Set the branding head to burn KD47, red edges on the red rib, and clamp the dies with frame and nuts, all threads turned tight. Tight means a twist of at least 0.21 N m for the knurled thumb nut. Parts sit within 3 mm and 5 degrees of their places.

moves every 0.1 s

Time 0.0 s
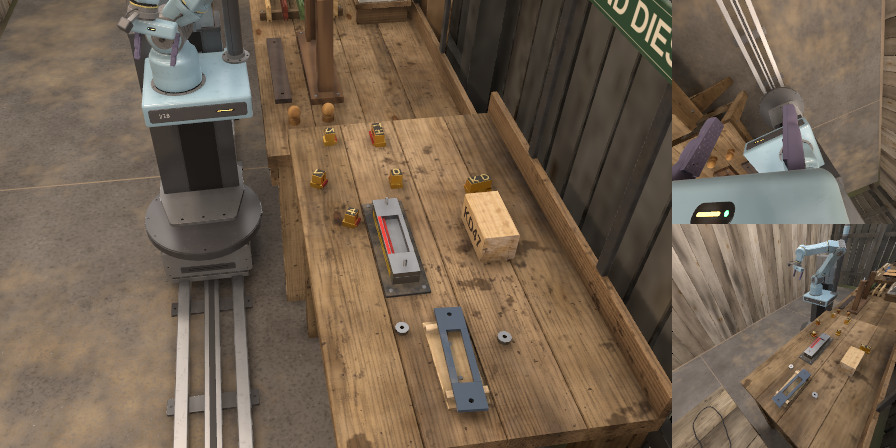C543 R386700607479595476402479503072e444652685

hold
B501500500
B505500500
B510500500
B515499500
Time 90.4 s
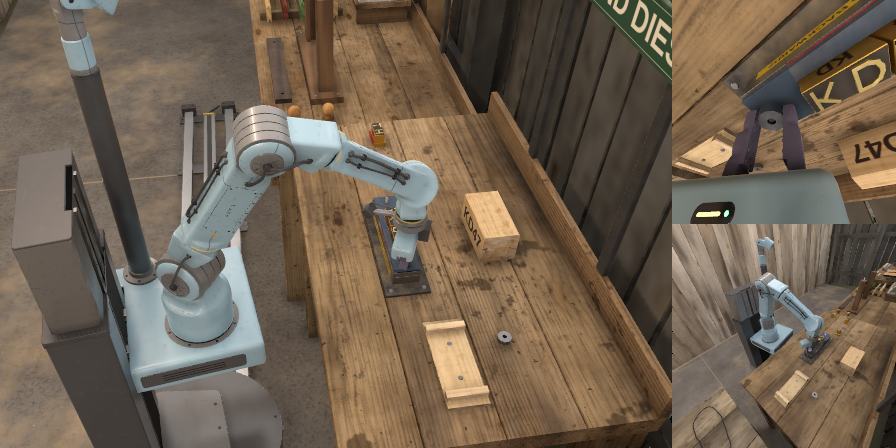C543 R537759500499600501538499593025e469667479

R506501496500554500500e502500510
R505501495500555500500e502499510
R504501494500555500500e501499509
R502501493500556500500
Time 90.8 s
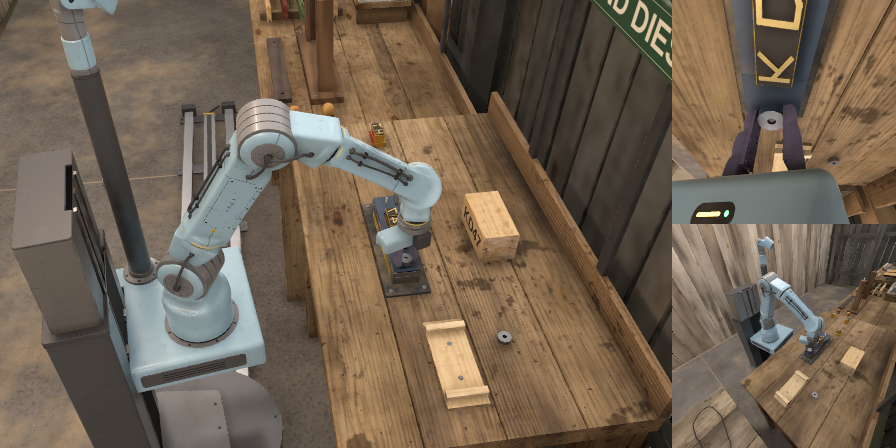C543 R539759498500600501594500535025e470667483

R501501493500553500500
R500501493500546500500
R499501494500538500500
R499501496500522500500
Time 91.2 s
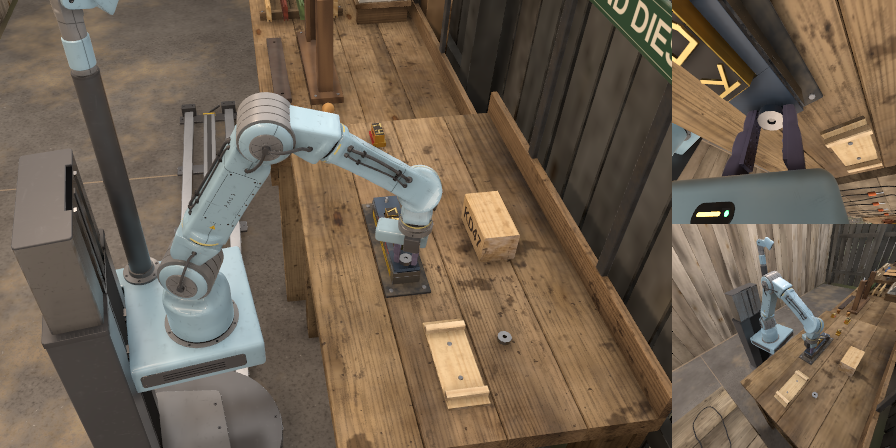C543 R539759496500600501595501468025e469666487

hold
hold
R500500498500500500511
hold
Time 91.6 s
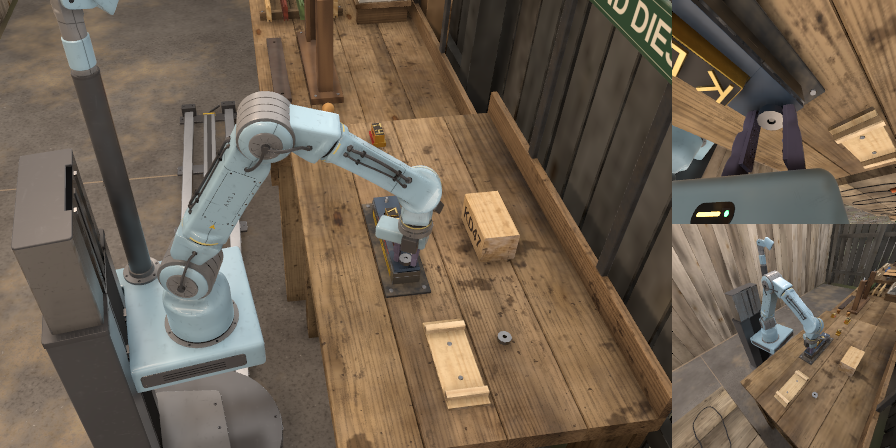C543 R539759496500600501592501461029e469666487

hold
hold
hold
R501499500
R502496499500499500500
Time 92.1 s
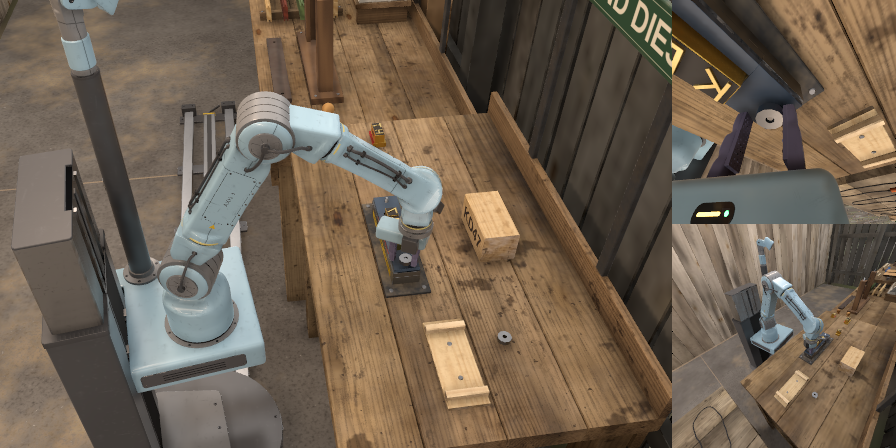C543 R539758495500600501592501462036e469666487

R504488498500497500500
R505481496500493500500
R507481494500483500500
R510485491500472500509
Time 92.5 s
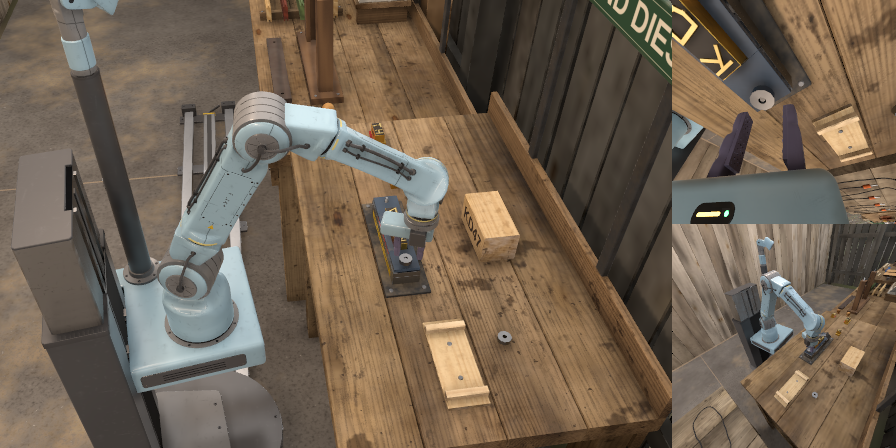C543 R542751493500600501598500480036e468666486

R513493488500463500500e508505486
R514499488500458500500e511507483
R515503486500455500500e513509483
R514504486500456500500e513510484
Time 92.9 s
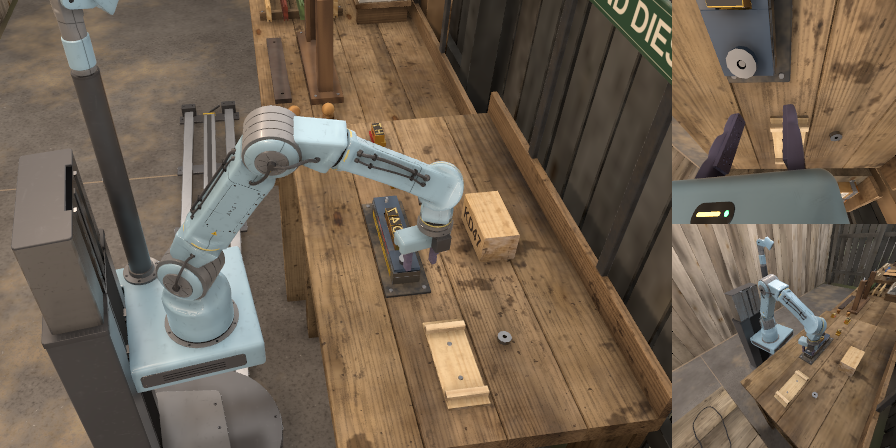C543 R548751488499600501591500541045e472668480

R514504486500455501500e513511482
R514504486501454501500
R514504486502455503500
R513503487502457504500
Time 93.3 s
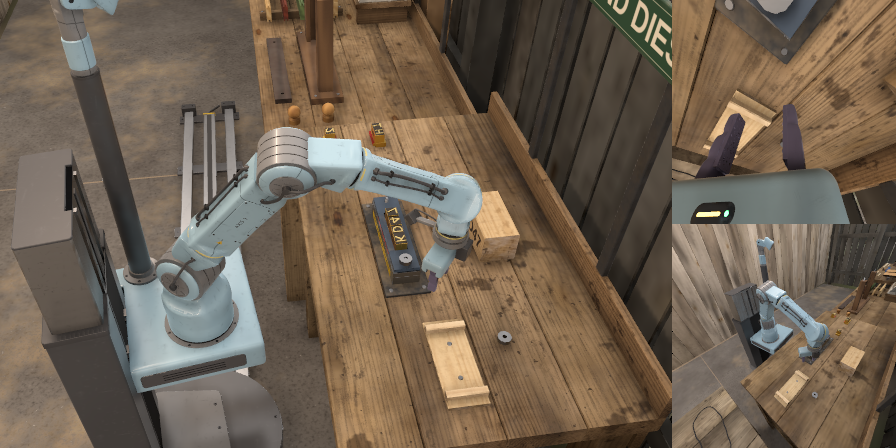C543 R554752482495600502546500589045e478674472

R513503487502457506500
R512504486502458508500
R512504486501458511500
R511503486499458512500e526525494
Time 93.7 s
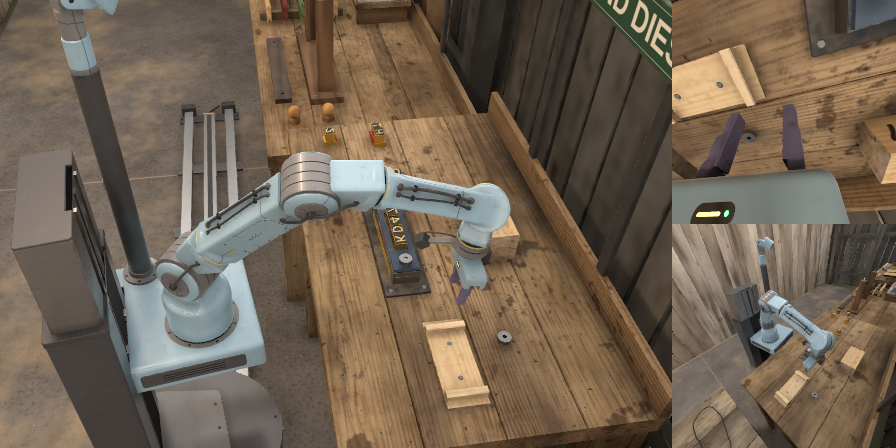C543 R560753476482598498484499599045e488683467

R511503485496460512500e524523499
R511503484495460512500
R512503485493459512500
R513502483490459511500
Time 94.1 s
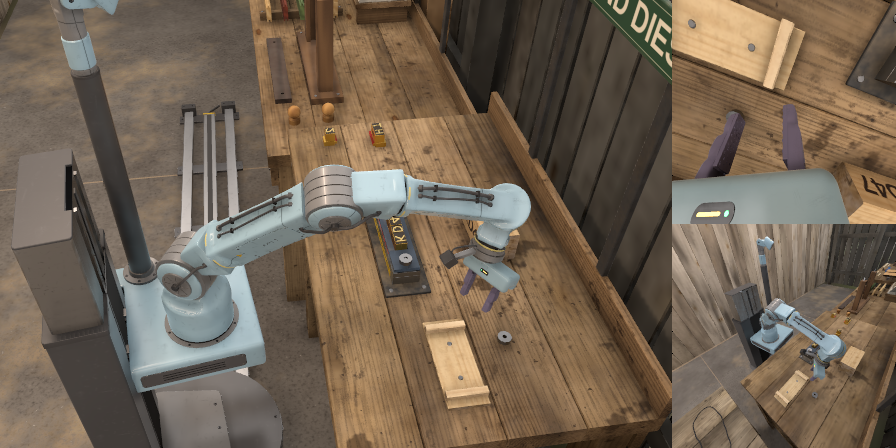C543 R565755469473593475431499572045e498691470

R515502482488458510500
R516502482487458508500
R516502483486459505500e496495504
R516502484485458503500e491491499
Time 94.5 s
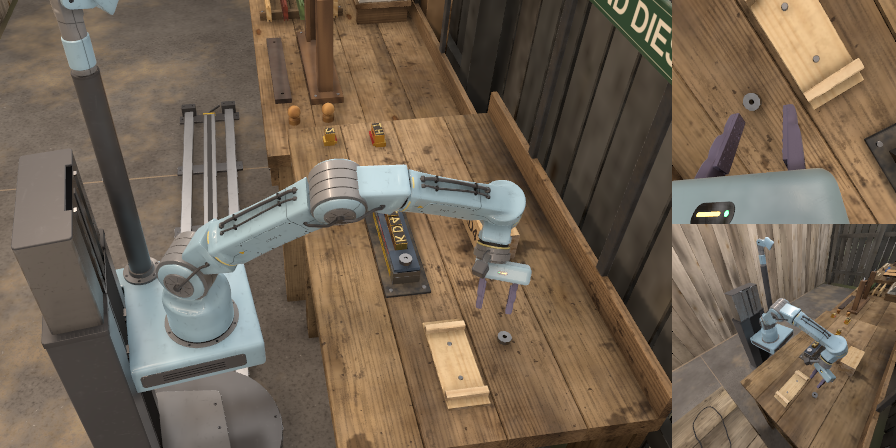C543 R572756461489583445402500519045e500692475

R515507487487462502500e490490496
R513511489489469500500e492492494
R509513493493480499500
R505512497497491499500
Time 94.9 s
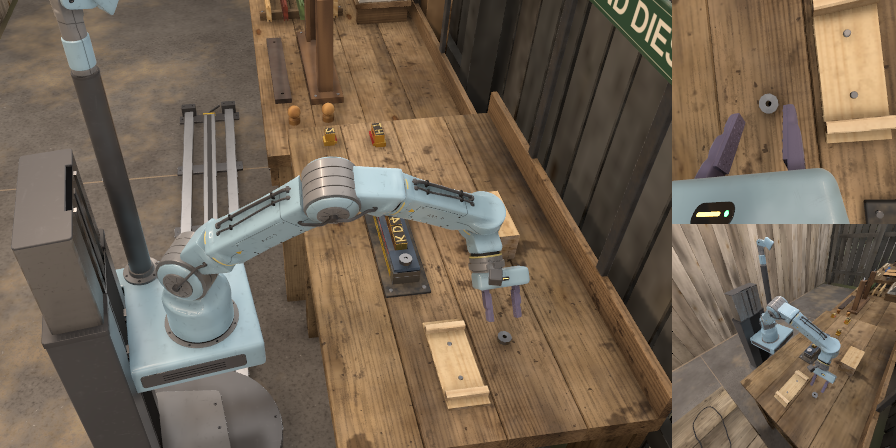C543 R576760457513574434402499480045e497689473

R502508499499497500500
R500503499500499500500
hold
hold
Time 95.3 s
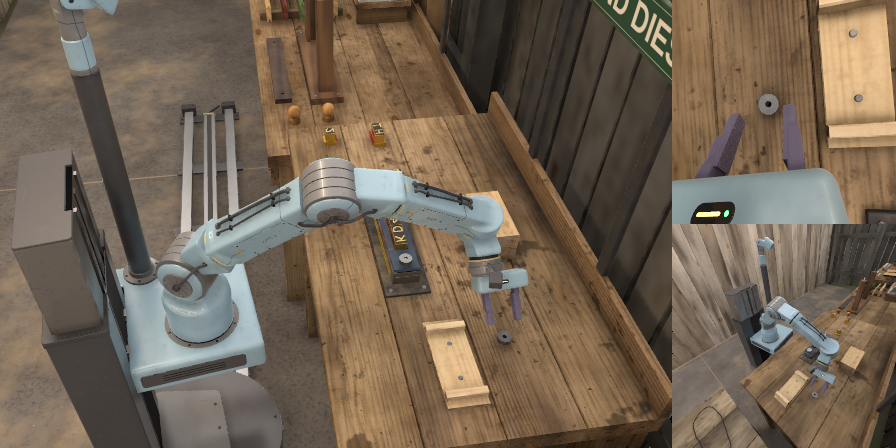C543 R577762457514574434402499478045e497690472

R501504500
R502508498
R504514495
R506517493
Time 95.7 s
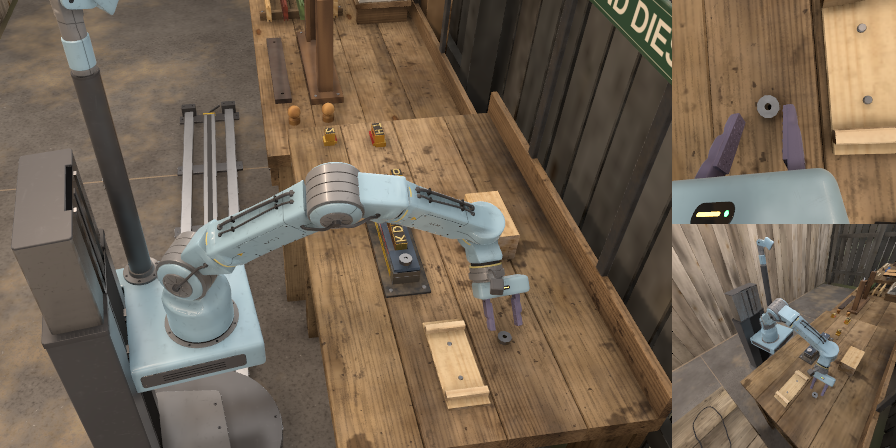C543 R578766456514574434402499478045e499692472

R506516492
R505512493500500500492
R503507494
R502504497500500500460
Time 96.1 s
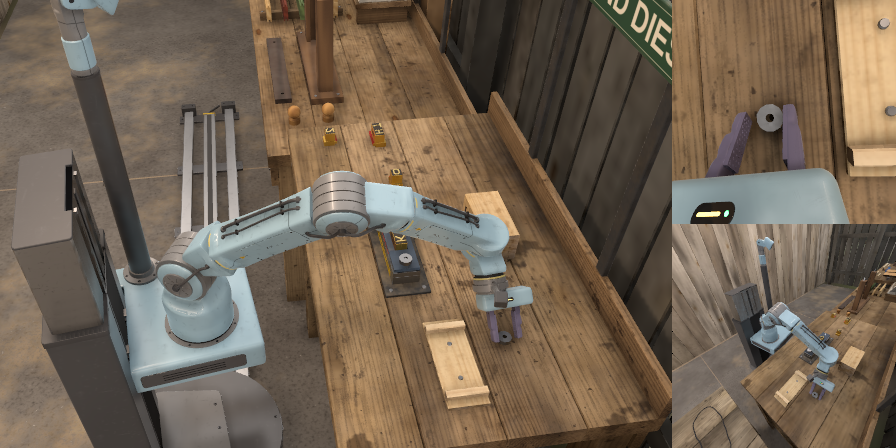C543 R580771453514574434402499478035e501695470

R500502499500500500463
hold
hold
R500500500
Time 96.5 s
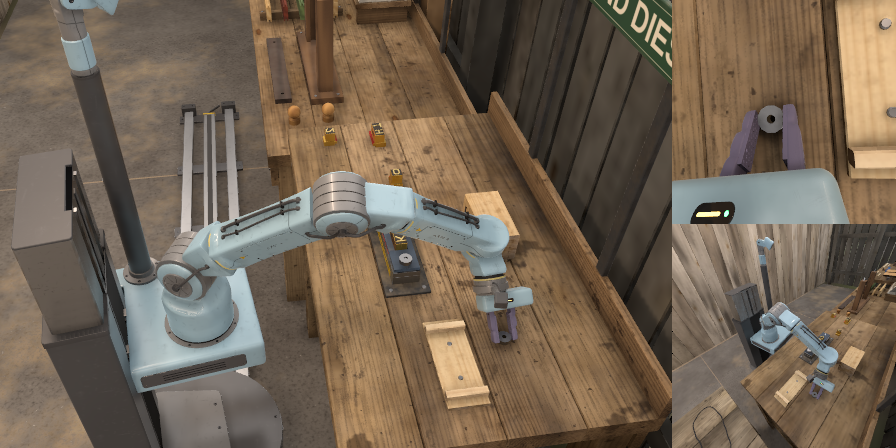C543 R580771453514574434402499478027e501695470

R498495503
R496490507500499500500
R490483518500495499500e487483503
R484479530500491500500e480476505
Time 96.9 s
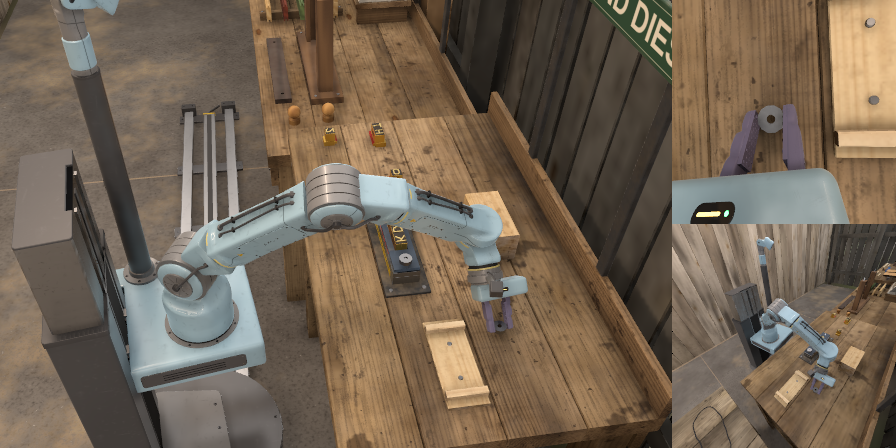C543 R577766458518574435404500474027e499692471

R478479541500486500500
R475483548500483500500
R472486550501482500500
R472488551501482501500e474476512
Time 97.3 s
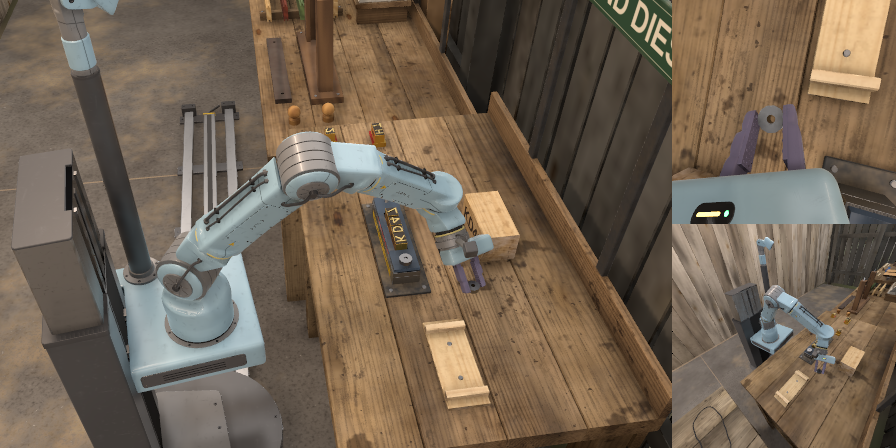C543 R567759476531574440412500453027e487679476

R471489552500482501500e475479513
R472488553500483500500e475481515
R473488551500483500500e476483515
R471488552500483500500e477484515
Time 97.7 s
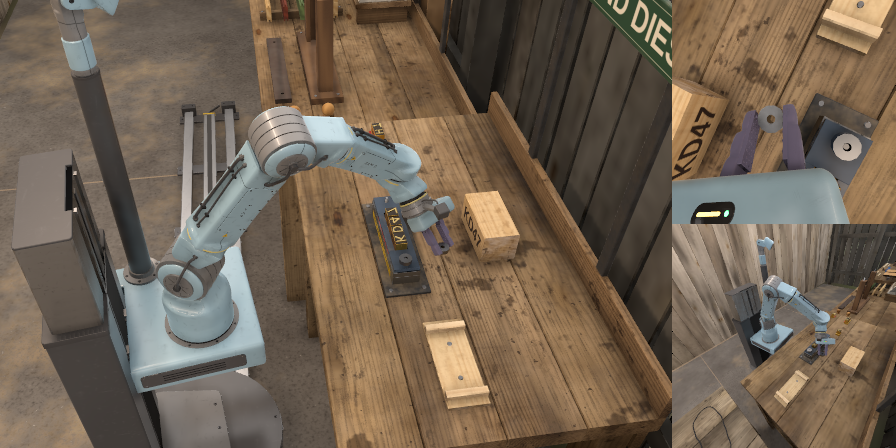C543 R553753501547574452429499429027e476671483

R471488553500483500500
R472489553501482500500
R472490552501482501500
R471490552500482501500e482491512
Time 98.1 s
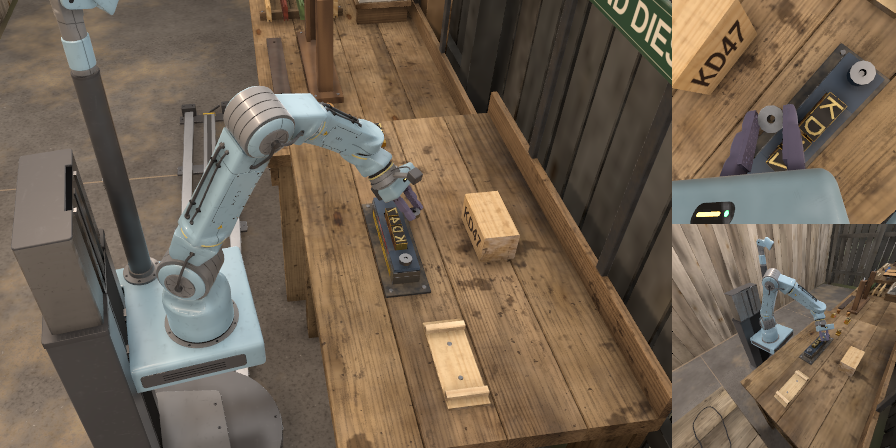C543 R540749523558574467450500413027e466665489

R473494550500482500500e487494510
R476499545500484500500e493497509
R482507534500489500500
R488512521500494500500
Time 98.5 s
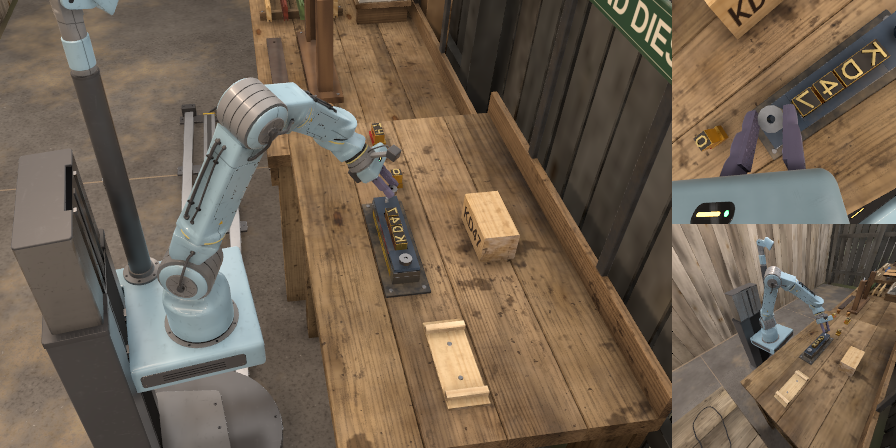C543 R531749540564574479469500405027e463663494

R494513511
R497509505
R500505501
R500502500
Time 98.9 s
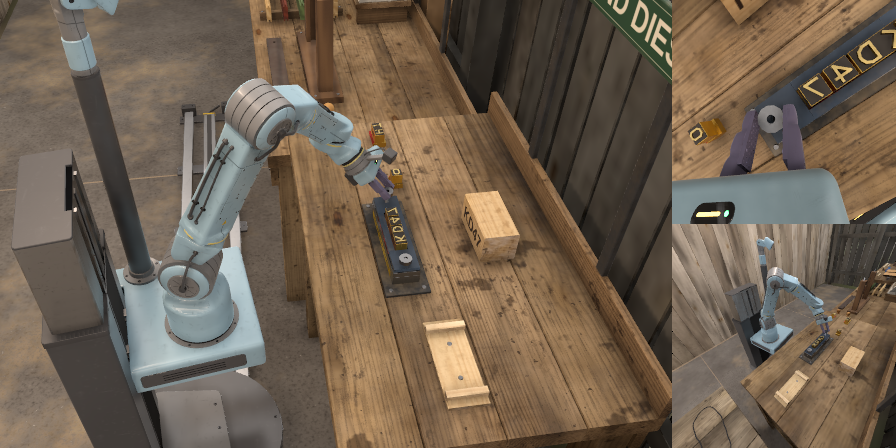C543 R529753542564574479470500405027e466665495

hold
hold
R500501500
R500502500501500500500
R500504500
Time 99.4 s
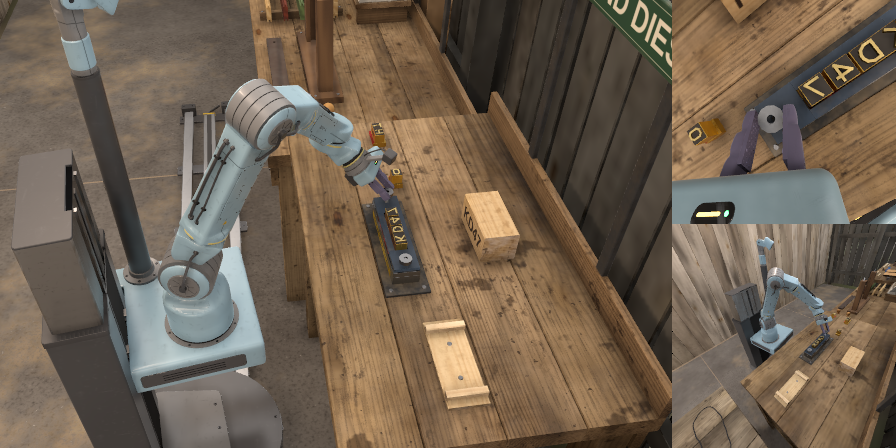C543 R529753542564574480470500405027e467665495

R500505500
R500506500
R499506500
R499505500
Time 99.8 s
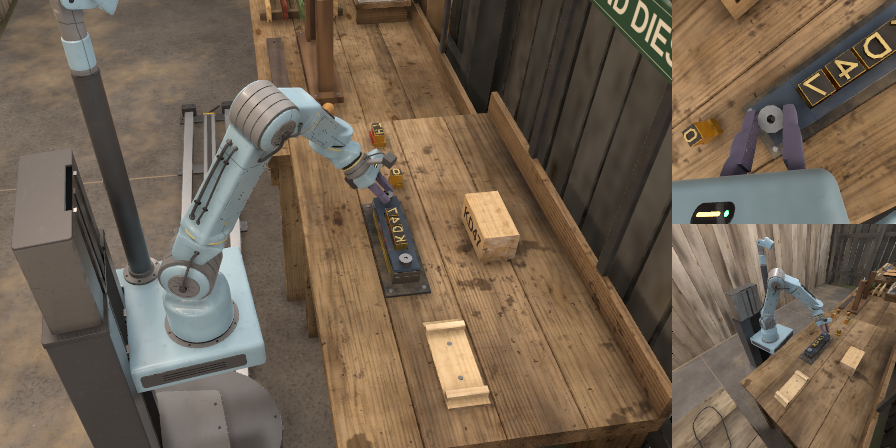C543 R529756542564574480470500405027e468666496

R500503500
hold
hold
R500501500500500500510
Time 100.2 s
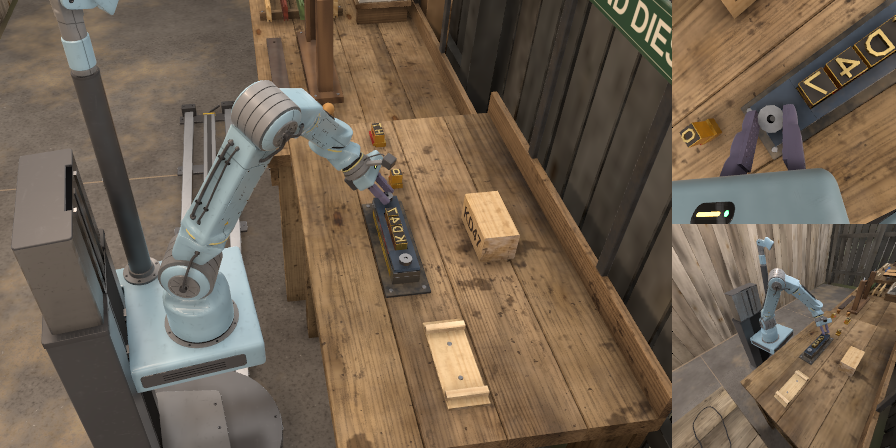C543 R529756542564574480470500405027e469666496

hold
hold
hold
R500500500501498502500
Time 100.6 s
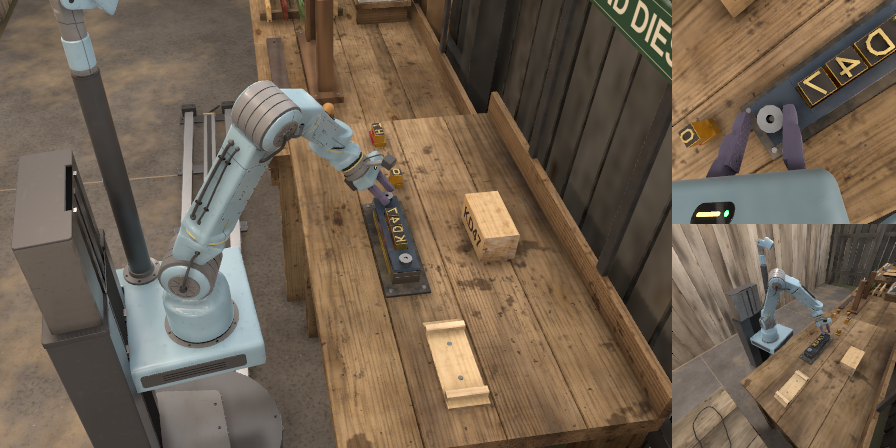C543 R529757542564574480470500405037e469666496

R500500499501496505500
R501500497502492510500
R502501497503487517500e503502475
R502502498503483522500e516510464
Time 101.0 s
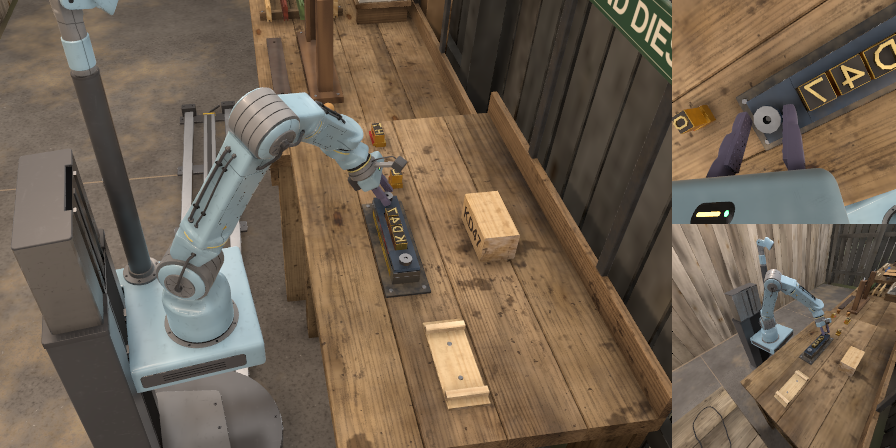C543 R529757541551586491485499401037e469666490

R502502500503482523500e527518460
R501501500501484522500
R501501500500485521500
R501502501499484521500
